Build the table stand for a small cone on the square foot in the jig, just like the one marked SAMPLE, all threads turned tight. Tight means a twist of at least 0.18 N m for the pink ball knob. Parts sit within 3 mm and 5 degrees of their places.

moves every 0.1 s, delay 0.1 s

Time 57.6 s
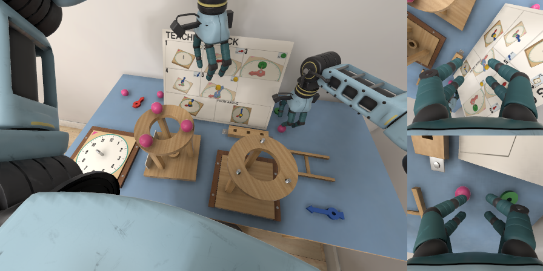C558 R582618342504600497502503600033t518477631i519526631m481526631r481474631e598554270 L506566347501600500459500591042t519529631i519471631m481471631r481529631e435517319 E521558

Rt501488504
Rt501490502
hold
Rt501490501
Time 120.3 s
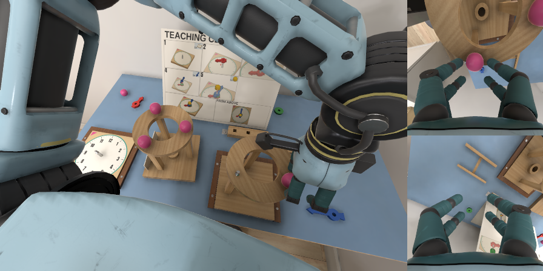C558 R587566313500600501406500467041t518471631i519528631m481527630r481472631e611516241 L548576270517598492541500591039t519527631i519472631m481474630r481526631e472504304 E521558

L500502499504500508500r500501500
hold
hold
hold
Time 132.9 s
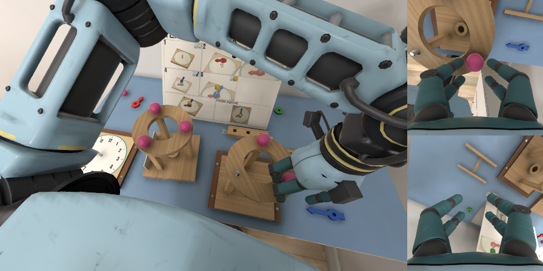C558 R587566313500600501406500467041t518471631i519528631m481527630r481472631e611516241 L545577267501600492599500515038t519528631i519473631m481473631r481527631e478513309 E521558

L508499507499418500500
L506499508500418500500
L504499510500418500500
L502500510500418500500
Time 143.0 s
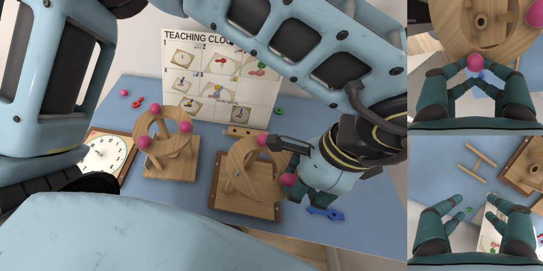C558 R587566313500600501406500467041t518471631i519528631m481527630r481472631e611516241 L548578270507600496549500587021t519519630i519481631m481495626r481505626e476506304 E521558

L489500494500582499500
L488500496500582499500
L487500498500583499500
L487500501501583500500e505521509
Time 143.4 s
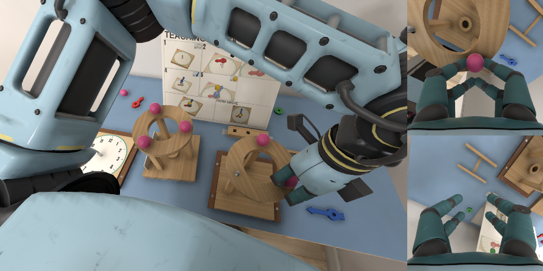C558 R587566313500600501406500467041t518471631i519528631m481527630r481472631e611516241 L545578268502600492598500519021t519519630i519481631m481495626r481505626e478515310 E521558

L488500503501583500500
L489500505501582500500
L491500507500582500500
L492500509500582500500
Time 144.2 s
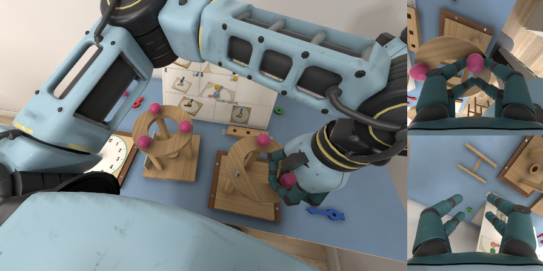C558 R587566313500600501406500467041t518471631i519528631m481527630r481472631e611516240 L539578272492600500501500400021t519519630i519481631m481495626r481505626e481527315 E521558

L504500509501582500500e502510502
L506500508501582500500e502510502
L508500506501583500500e502511502
L509500504501579500500t500481492i500531484m500517490r500483490
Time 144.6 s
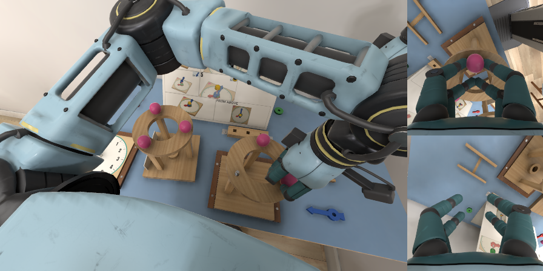C558 R587566313500600501406500467041t518471631i519528631m481527630r481472631e611516241 L541578275495600506424500435021t518519630i519481631m481495626r481505626e481531315 E521558

L506499502501558500500t500493498i500511496m500506497r500494497
L503499501500534500500t500501500i500499500m500499500r500501500
Lt500503500i500497500m500497500r500503500
L499499500500504500500t500505500i500496500m500495500r500505500
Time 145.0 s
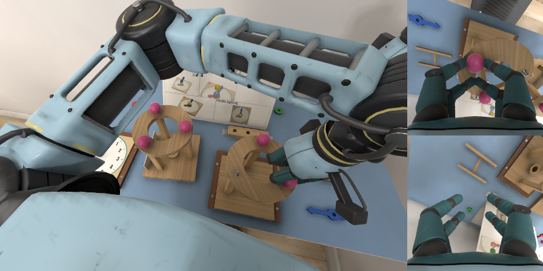C558 R587566313500600501406500467041t518471631i519528631m481527630r481472631e611516241 L544578276500600508400500498024t518520630i519480631m481494626r481506626e482533316 E521558

L499498500500499500500t500508501i500493500m500486503r500514503
L498498499500494500500m500484504r500515504
L495498498500474500500t500503501i500497500m500486504r500514504
L492498497500452500500m500490502r500509502
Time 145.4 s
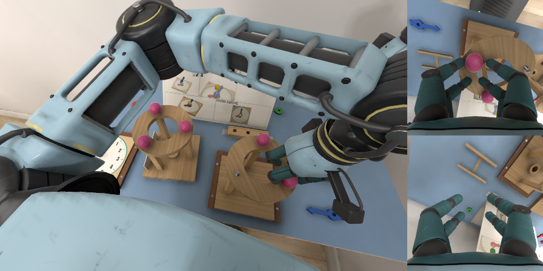C558 R587566313500600501406500467041t518471631i519528631m481527630r481472631e611516241 L544578276500600508400500500037t518527631i519474631m481483628r481517629e482533316 E521558

L490499496500434500500r500506501
L490499494500426500500
L491499492500423500500m500498501
L492499490500422500500
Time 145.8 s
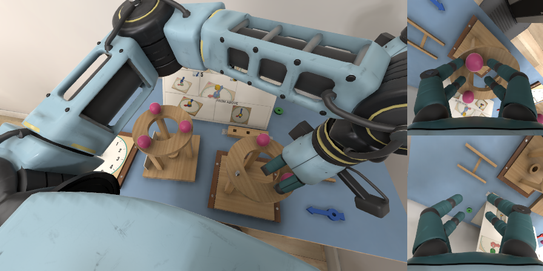C558 R587566313500600501406500467041t518471631i519528631m481527630r481472631e611516241 L541578276496600507416500446038t518527631i519473631m481474630r481526631e481531315 E521558

L494500489499421500500
L496500488499421500500e496486497
L499499489499421500500
L501499489499421500500
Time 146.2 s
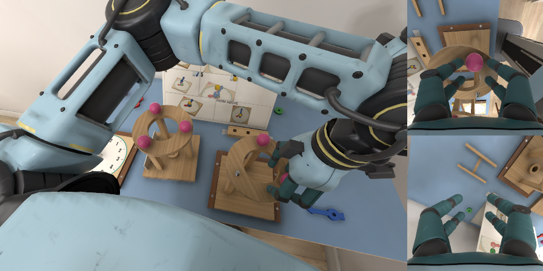C558 R587566313500600501406500467041t518471631i519528631m481527630r481472631e611516241 L539578272492600501493500400038t518527631i519473631m481473631r481527631e481526314 E521558

L503499489499420500500
L505499490499420500500
L507500492499421500500
L509499494499421500500
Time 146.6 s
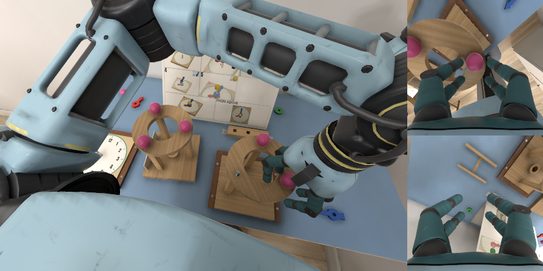C558 R587566313500600501406500467041t518471631i519528631m481527630r481472631e611516241 L541578269495600494570500429038t518527631i519473631m481473631r481527631e479521313 E521558

L510499496499421500500e496478491
L510499498499421500500
L510500501499421500500
L509500503499421500500
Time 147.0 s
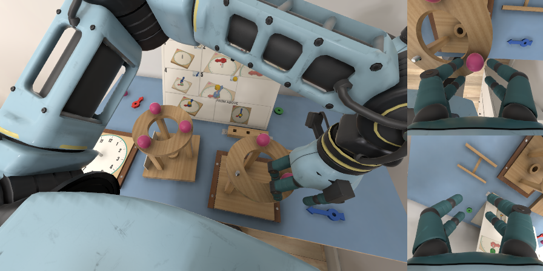C558 R587566313500600501406500467041t518471631i519528631m481527630r481472631e611516241 L544578268500600492600500494038t518527631i519473631m481473631r481527631e478517311 E521558

L509499505499421500500
L507499507499421500500
L505499508500421500500
L503499510500421500500e496472475
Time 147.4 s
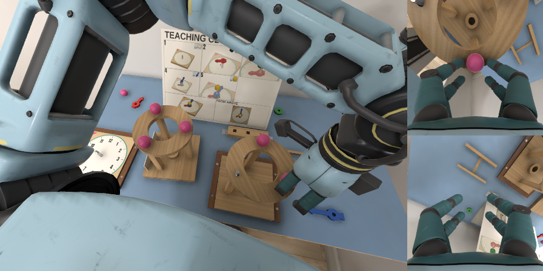C558 R587566313500600501406500467041t518471631i519528631m481527630r481472631e611516241 L547578269507600495564500577038t518527631i519473631m481473631r481527631e476507305 E521558

L501500510500421500500e497472472
L499501511499425500500e497474472
L499500508499444500500e499482479
hold
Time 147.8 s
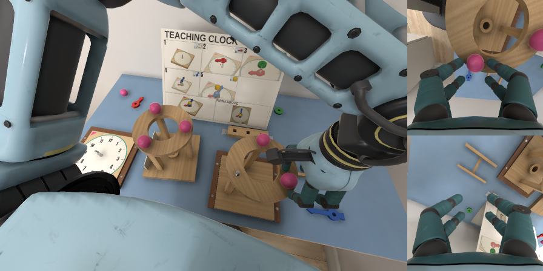C558 R587566313500600501406500467041t518471631i519528631m481527630r481472631e611516241 L548578272508600501497500600038t518527631i519473631m481473631r481527631e476500299 E521558

hold
L498500500500495500500
hold
L498500499
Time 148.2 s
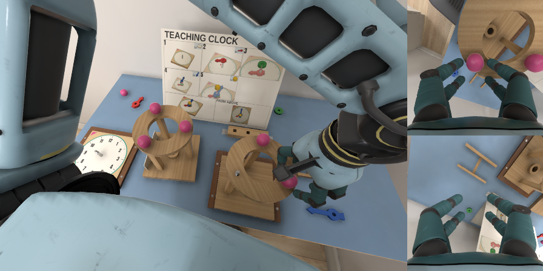C558 R587566313500600501406500467041t518471631i519528631m481527630r481472631e611516241 L548578274508600502468500595038t518527631i519473631m481473631r481527631e475498296 E521558

hold
Lt500494500i500506500m500506500r500495501
L499500500t500488500i500512500m500513500r500489501
L499500500501501500500t500488500i500512500r500489500
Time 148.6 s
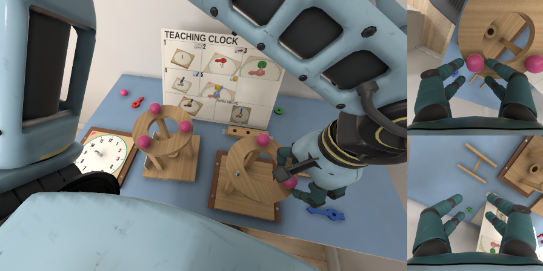C558 R587566313500600501406500467041t518471631i519528631m481527630r481472631e611516241 L548578274508600502468500595029t518522631i519477631m481477631r481523631e475498296 E521558

Lt500497499i500503499m500503499r500497499
Lt500491496i500516494m500513494r500487494
L500501499500502500500t500481491i500530485m500525486r500475487
L500500499500507500500t500475487i500538478m500533480r500467480
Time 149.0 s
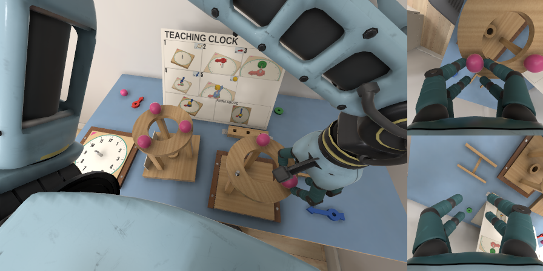C558 R587566313500600501406500467041t518471631i519528631m481527630r481472631e611516241 L548578274508600503469500595023t518519631i519480631m481487629r481513629e475498295 E521558

L500500496500527500500m500523485r500476485
L499500492500550499500t500474488i500539478m500522486r500478486
L498500489500568499500t500475488i500539477
L497500489500577499500
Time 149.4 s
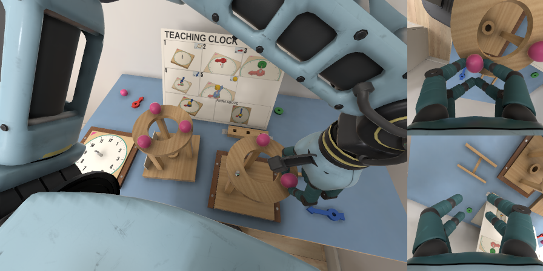C558 R587566313500600501406500467041t518471631i519528631m481527630r481472631e611516241 L548579272508600499508500600021t518518630i519480631m481496626r481506626e476502300 E521558

L495500489501580500500
L493500490501582500500
L491500491501582499500
L489500493500582499500
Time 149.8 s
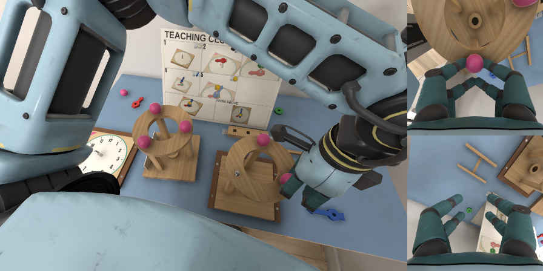C558 R587566313500600501406500467041t518471631i519528631m481527630r481472631e611516241 L547579269505600494574500568021t518518630i519480631m481496626r481506626e477508306 E521558

L488500496500582499500
L487500498500582500500
L487500501501583500500
L488500503501583500500
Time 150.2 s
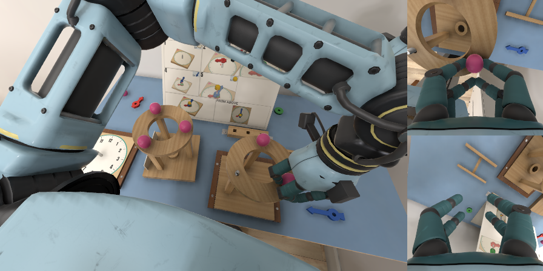C558 R587566313500600501406500467041t518471631i519528631m481527630r481472631e611516241 L543579268498600492597500477021t518518630i519480631m481496626r481506626e479519312 E521558

L489500505500583499500e504518507
L490500507500582500500
L492500509500582500500
L494500510501579500500
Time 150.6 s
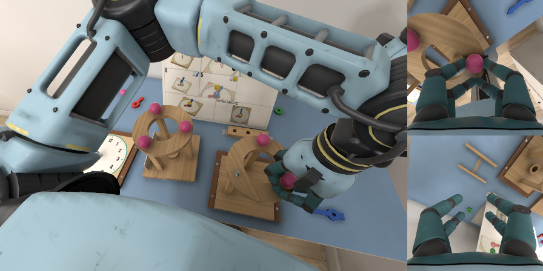C558 R587566313500600501406500467041t518471631i519528631m481527630r481472631e611516241 L540579270493600496554500416021t518518630i519480631m481496626r481506626e480523314 E521558

L496500509500566500500
L497500507500549500500
L498500505500536500500
L499500504500528500500
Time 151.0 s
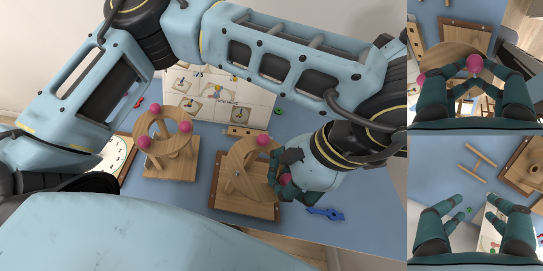C558 R587566313500600501406500467041t518471631i519528631m481527630r481472631e611516241 L539579273492600501485500401021t519518630i519480631m481496626r481506626e481528315 E521558

L500500504500526500500
L500500504500525500500
L500500504501525500500
L500500503501525500500
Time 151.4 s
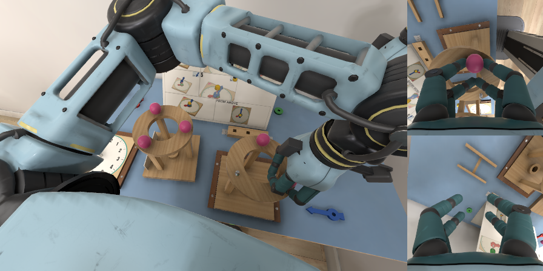C558 R587566313500600501406500467041t518471631i519528631m481527630r481472631e611516241 L540579274493600503459500409021t519518630i519480631m481496626r481506626e481530315 E521558

L500500503500524500500
L501500503500524500500
L501500503500525500500
L501500503500524500500
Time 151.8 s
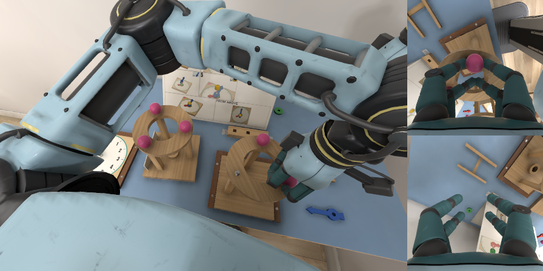C558 R587566313500600501406500467041t518471631i519528631m481527630r481472631e611516241 L540579275493600505440500420021t519518630i519480631m481496626r481506626e481530315 E521558

L500500502500518500500
hold
hold
L499500500
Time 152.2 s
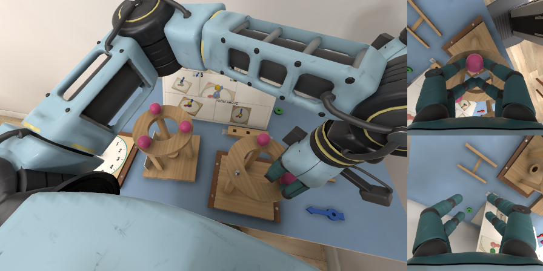C558 R587566313500600501406500467041t518471631i519528631m481527630r481472631e611516241 L541579275494600506427500432021t519518630i519480631m481496626r481506626e482531316 E521558

hold
hold
L498500499500497499500
L498500499500492499500
L497500499500488500500
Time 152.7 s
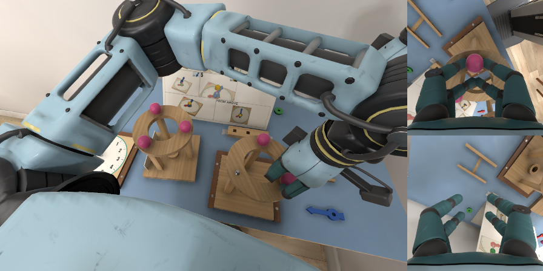C558 R587566313500600501406500467041t518471631i519528631m481527630r481472631e611516241 L541579275495600506427500431021t519518630i519480631m481496626r481506626e482531316 E521558

L498500498500487500500t500481492i501531484m500517490r500483490
L498500499500490500500t500493498i500511496m500506497r500494497
Lt500501500i500499500m500499500r500501500
Lt500503500i500497500m500497500r500503500
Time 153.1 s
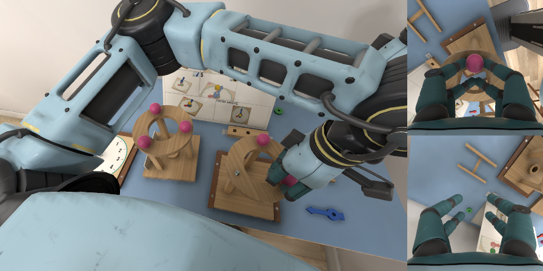C558 R587566313500600501406500467041t518471631i519528631m481527630r481472631e611516241 L540579275494600505436500423023t519519630i519480631m481495626r481506626e481531316 E521558

L499499500t500505500i500495500m500495500r500505500
L499499499500499500500t500509500i500491500m500484503r500514503
L499498499t500510500i500494500m500483504r500516504
L499498499500499500500t500505501i500497500m500484504r500515504
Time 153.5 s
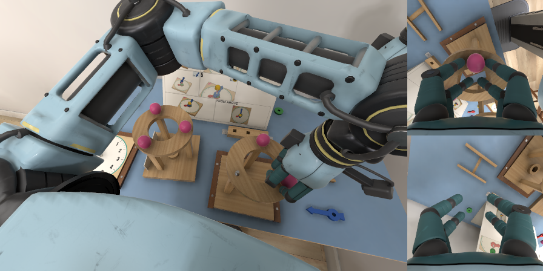C558 R587566313500600501406500467041t518471631i519528631m481527630r481472631e611516241 L540579275494600505437500422036t519526630i519473631m481486628r481515628e481531315 E521558

Lt500500501m500490502
Lm500494501r500506501
hold
L498500499
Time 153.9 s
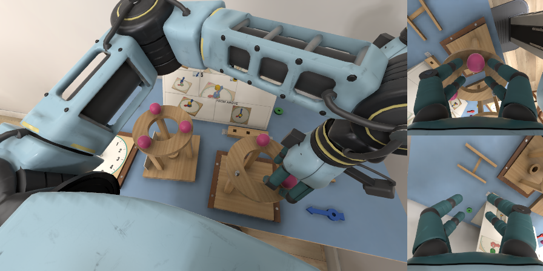C558 R587566313500600501406500467041t518471631i519528631m481527630r481472631e611516241 L541578275494600505438500422040t519528631i519472631m481473631r481527631e481531315 E521558

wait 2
L499487500t500501499i500499500m500498500r500501500
L498474502500499500500e497486497
L494466510500497500500t500501500e487475498
L487467521501493499500e477474502
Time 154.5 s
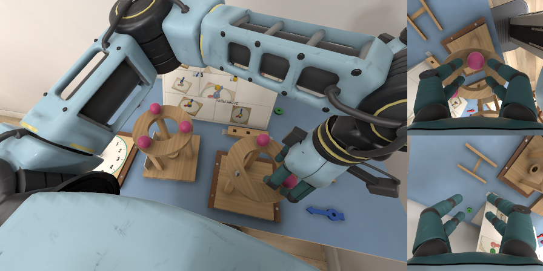C558 R587566313500600501406500467041t518471631i519528631m481527630r481472631e611516240 L540576275494600505438500421041t519528631i519471631m481472631r481528631e481529315 E521558

L477474537501485499500e462480510
L468482550501476498500
L460490559500468497500
L456497562501463497500
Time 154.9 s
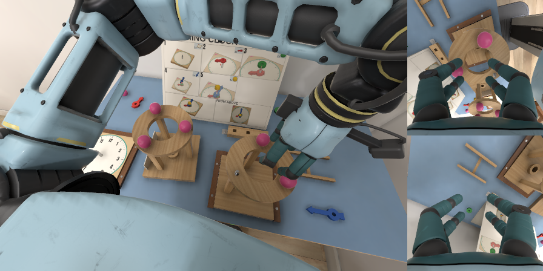C558 R587566313500600501406500467041t518471631i519528631m481527630r481472631e611516241 L534567286495600505452501412042t519529631i519471631m481471631r481528631e467522319 E521558

L452502561501459497500
L450505560501455498500
L448507558500452498500
L446509557500450498500
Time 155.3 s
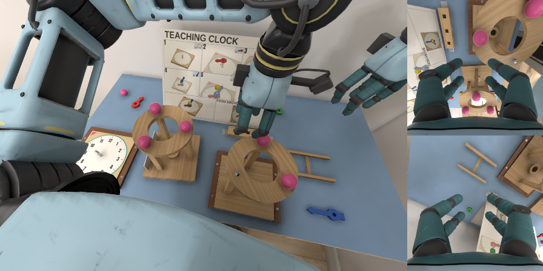C558 R587566313500600501406500467041t518471631i519528631m481527630r481472631e611516240 L522567303497600503487503401042t519529631i519471631m481471631r481528631e452524323 E521558

L444512555500448498500e436511495
L443513554500447498500
L442514553500445498500
L442515551499445498500
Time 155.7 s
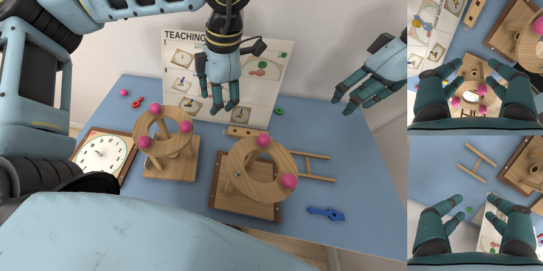C559 R587566313500600501406500467041t518471631i519528631m481527630r481472631e611516240 L505570322499600501546501411042t519529631i519471631m481471631r481528631e428529322 E521558

L441516550499444498500
L440517549498444499500
L439518548498444499500
L438519546498445500500
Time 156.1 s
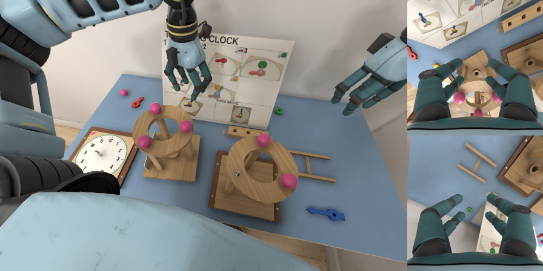C559 R587566313500600501406500467041t518471631i519528631m481527630r481472631e611516240 L490574336502600499583498445042t519529631i519471631m481471631r481528631e416533318 E521558

L438520545498446500500
L437521543497447500500e474510482
L437522542497449500500
L436522541497450501500
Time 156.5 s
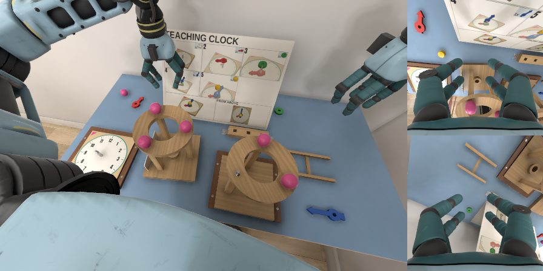C559 R587566313500600501406500467041t518471631i519528631m481527630r481472631e611516240 L471580351504600497600496499042t519529631i519471631m481471631r481528631e405538312 E521558

L436524540497453501500
L435525539497455501500
L435526538498459501500
L435527536498463502500
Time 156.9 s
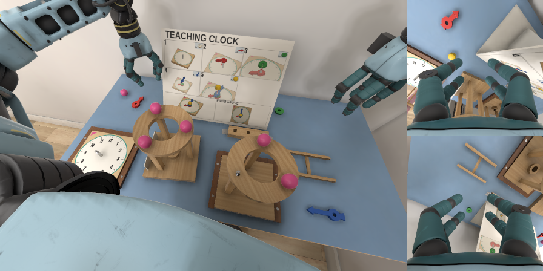C559 R587566313500600501406500467041t518471631i519528631m481527630r481472631e611516240 L453587364506600495588497548042t519529631i519471631m481471631r481528631e400541308 E521558

L435529535498471502500
L436531533499480502500
L437534531500488501500
L441536528
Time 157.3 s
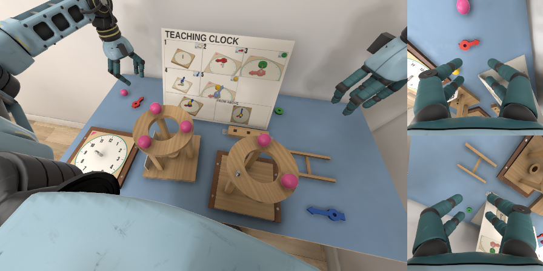C559 R587566313500600501406500467041t518471631i519528631m481527630r481472631e612516240 L433595375507600494567499575042t519529631i519471631m481471631r481528631e399544308 E521558

L451537522
L464535515
L479526508
hold
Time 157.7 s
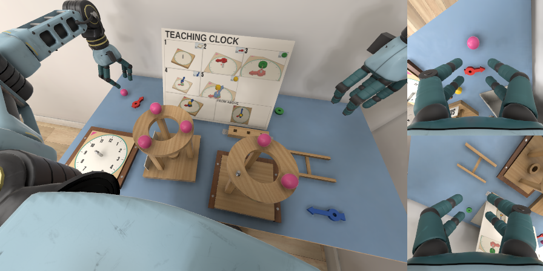C559 R587566313500600501406500467041t518471631i519528631m481527630r481472631e612516240 L418606383508599494563500578042t519529631i519471631m481471631r481528631e402547310 E521558

hold
hold
hold
hold
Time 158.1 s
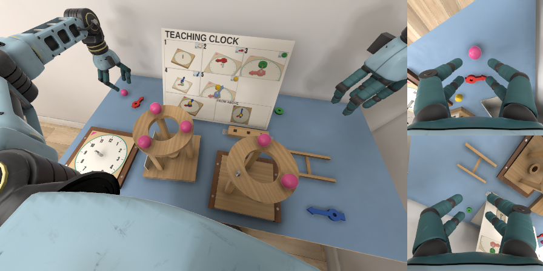C559 R587566313500600501406500467041t518471631i519528631m481527630r481472631e612516240 L415610384507600495563499578042t519529631i519471631m481471631r481528631e403548311 E521558

hold
hold
L502498499
hold
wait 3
